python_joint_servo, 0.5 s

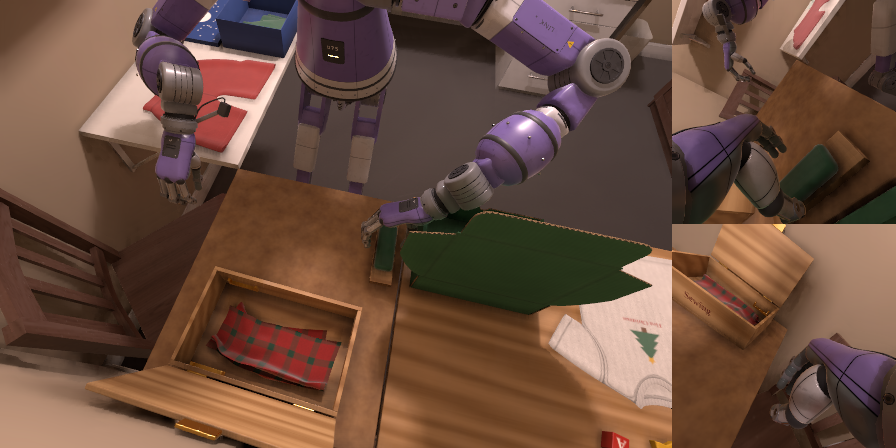R joints 20 50 -16 138 20 -78 44, 401 -224 902, 7 0 -100, 100 0 7, 22, tips 15 28 124, 21 65 125, 4 65 125, -12 66 122. L joints 44 75 -56 117 95 -29 -75, 375 214 837, 34 -6 -94, -5 100 -8, 68, tips 15 -5 124, 21 -88 125, 4 -88 125, -12 -89 122. Torso joints 462. Base. Camera 733 158 1527, -47 -8 -88, -24 97 3
right.servo_j([0.343, 0.866, -0.282, 2.405, 0.349, -1.368, 0.774])
right.gripper.move(0.022)
right.move_thumb(0.015, 0.028, 0.124)
right.move_index(0.021, 0.065, 0.125)
right.move_middle(0.004, 0.065, 0.125)
right.move_ring(-0.012, 0.066, 0.122)
left.servo_j([0.762, 1.313, -0.975, 2.036, 1.661, -0.511, -1.316])
left.gripper.move(0.068)
left.move_thumb(0.015, -0.005, 0.124)
left.move_index(0.021, -0.088, 0.125)
left.move_middle(0.004, -0.088, 0.125)
left.move_ring(-0.012, -0.089, 0.122)
torso.move(0.462)
base.move(0.000, 0.000, 0.000)

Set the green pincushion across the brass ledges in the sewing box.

right.move_ring(-0.013, 0.066, 0.122)
left.servo_j([0.736, 1.260, -0.982, 1.953, 1.688, -0.508, -1.411])
